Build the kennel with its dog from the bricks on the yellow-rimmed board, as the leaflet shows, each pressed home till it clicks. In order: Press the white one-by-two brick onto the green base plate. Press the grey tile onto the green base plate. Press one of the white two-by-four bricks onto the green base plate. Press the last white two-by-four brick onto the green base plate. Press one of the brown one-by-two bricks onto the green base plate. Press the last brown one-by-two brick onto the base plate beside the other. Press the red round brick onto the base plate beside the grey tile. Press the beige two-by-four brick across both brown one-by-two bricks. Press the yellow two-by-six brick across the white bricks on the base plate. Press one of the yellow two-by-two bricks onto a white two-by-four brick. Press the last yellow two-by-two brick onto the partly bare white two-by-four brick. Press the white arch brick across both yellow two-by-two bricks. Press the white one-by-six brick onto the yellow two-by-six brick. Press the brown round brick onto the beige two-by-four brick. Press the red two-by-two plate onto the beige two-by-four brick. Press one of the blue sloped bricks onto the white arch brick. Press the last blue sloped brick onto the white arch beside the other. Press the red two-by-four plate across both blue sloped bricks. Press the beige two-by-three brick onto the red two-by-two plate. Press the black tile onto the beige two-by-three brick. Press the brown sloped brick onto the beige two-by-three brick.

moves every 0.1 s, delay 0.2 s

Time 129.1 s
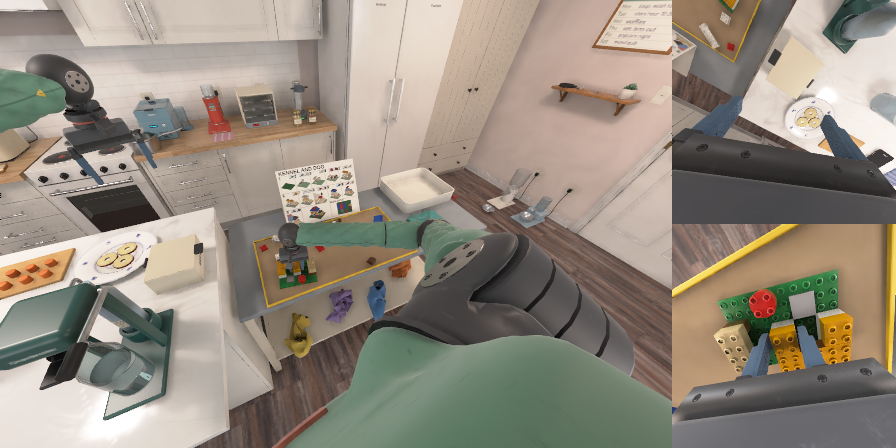C543 R459702393500600500403500478038e584631375 L360581384500600500429500430110e342536258

R490473517500489500500
R486480525500483500500
R484488528500481500500e475492514
R485494527500481500503
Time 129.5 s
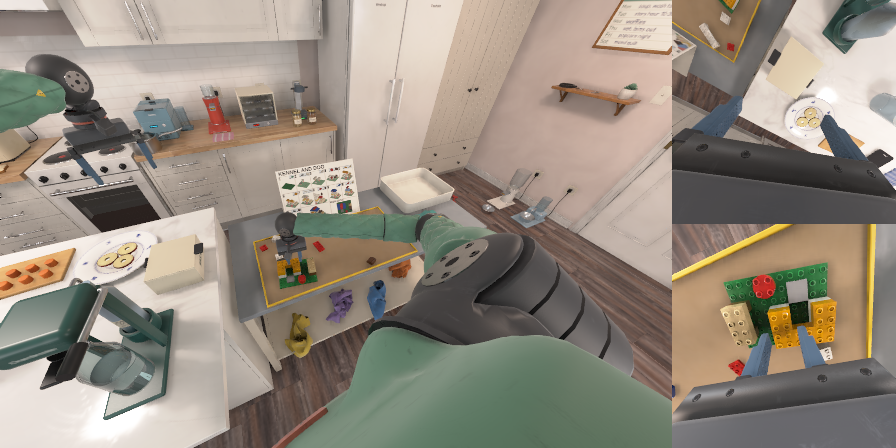C543 R457692398500600500405500467038e583628378 L360581384500600500429500430110e342536258

R486495526500481500500
R487496525500481500504
R486496526501481500500
R486498526501481500500
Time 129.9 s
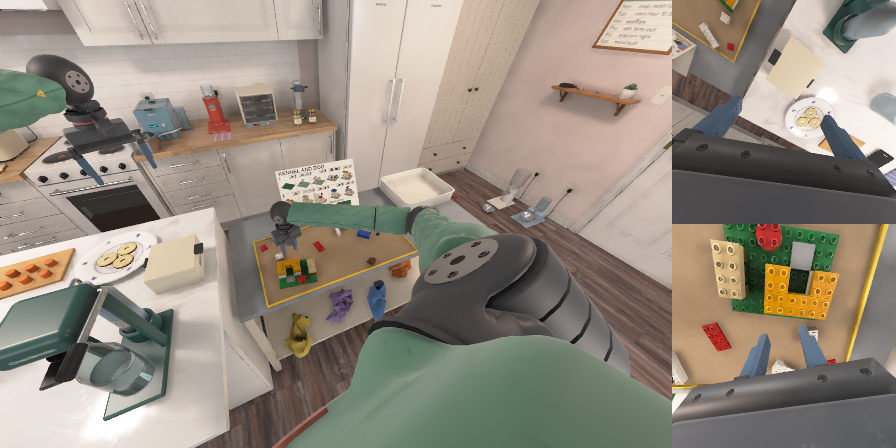C543 R451690410500600500418500442042e576624383 L361581384500600500429500430110e342536258

R486499526500482500500
R486499527500482500500
R485500526501481500503
R486501525501481500500
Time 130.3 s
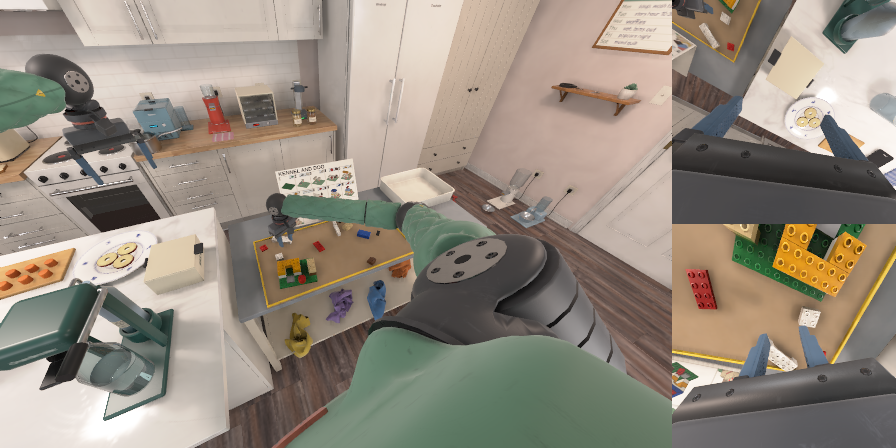C543 R444690423500600500440500420042e565622387 L361581384500600500429500430110e342536258

R486501525500481500500
R488503523500481500500
R489506519501481500500
R492507516501483501500
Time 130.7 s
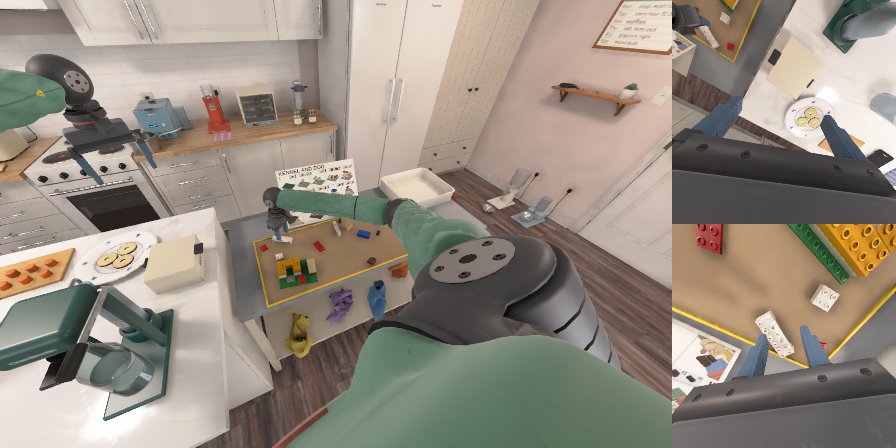C543 R438692434500600499466499406045e556621389 L361581384500600500429500430110e342536257

R494509510501487501500
R497509506501492500500
R498506502
R499502501500499500500
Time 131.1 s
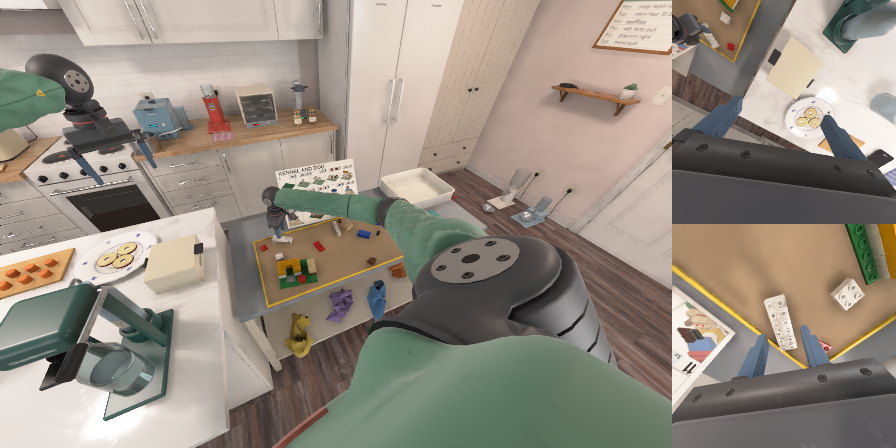C543 R435696439500600500484500401045e552620389 L361581384500600500429500430110e342535257

hold
R500498499
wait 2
R500510499
R500522499
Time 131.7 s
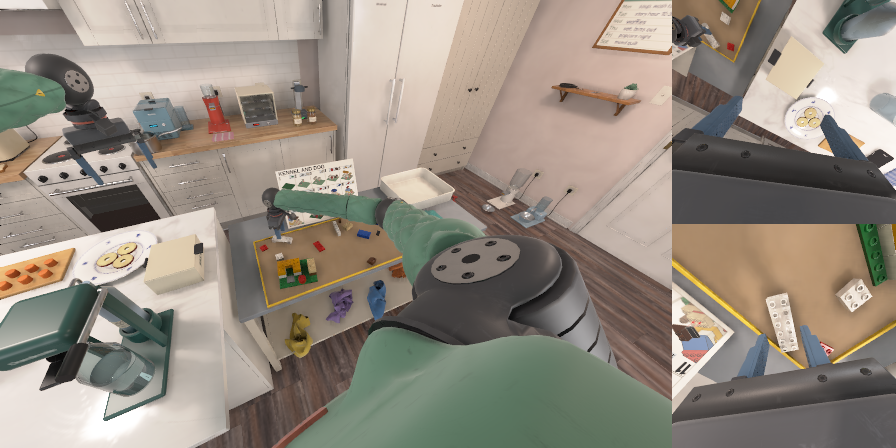C543 R435697440500600500486500401045e550621389 L361581384500600500429500430110e342535257

R500524498e483509496
R499516499
R500508499
hold
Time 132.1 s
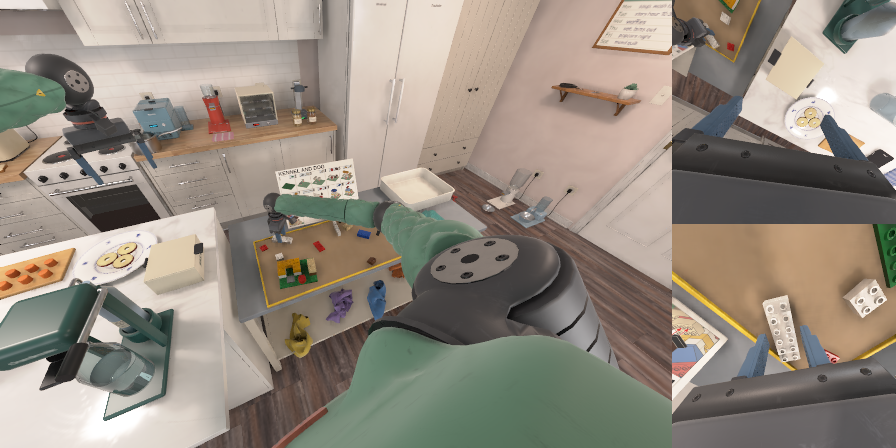C543 R435706440500600500486500401045e548623388 L361581384500600500429500430110e342535258

hold
R501497499500500500460
R500498499500500500460
R500498499501500500460
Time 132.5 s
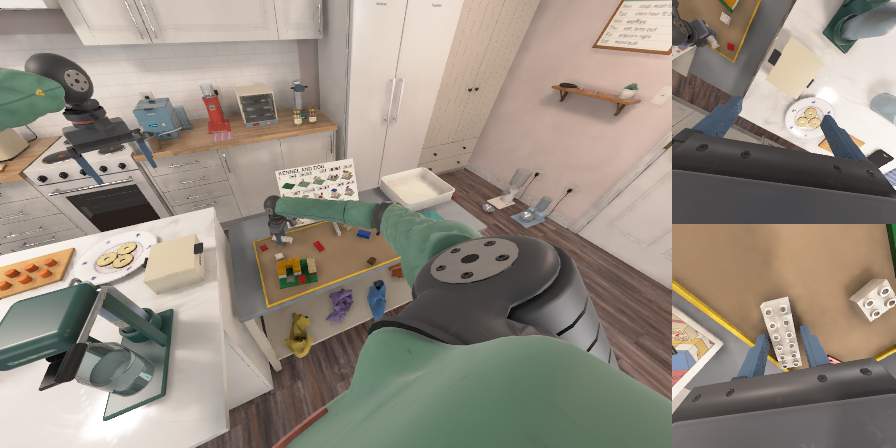C543 R435707440500600500486500401045e548624388 L361581384500600500429500430110e342535257

R500498499501500500490
R500498499500500500490
R500498499500500500490
hold
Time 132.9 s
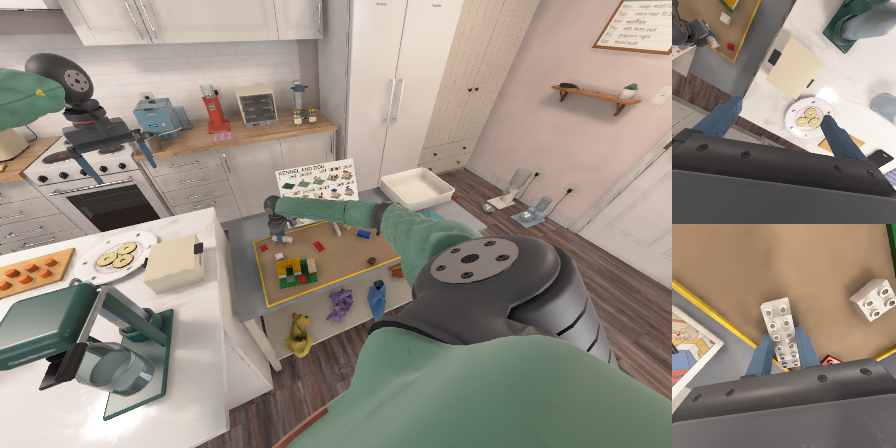C543 R435707440500600500486500401030e548624388 L361581384500600500429500430110e342535258

hold
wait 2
R500485498
R501471497
R504460489500497500500
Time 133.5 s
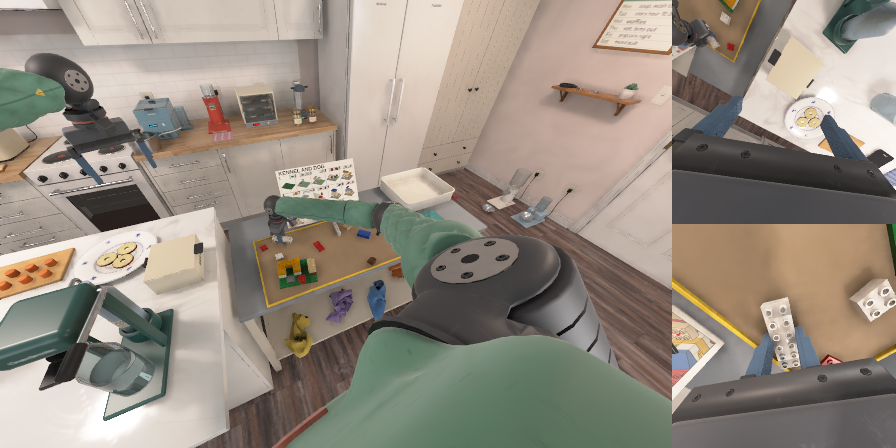C543 R435707440500600500486500401030e548624388 L361581384500600500429500430110e342535257

R507458478500494500500
R512464465500492500500
R515476454499491500500
R517488449499490500500
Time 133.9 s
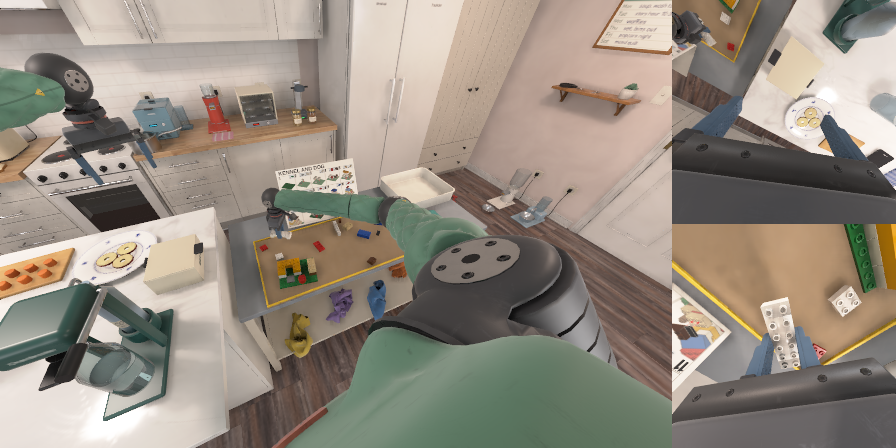C543 R437691434500600501492501400030e558618390 L361581384500600500429500430110e342535257

R518495448499490500500e519499497
R517499447499490499500
R518502447499490499500
R516505452500490500500
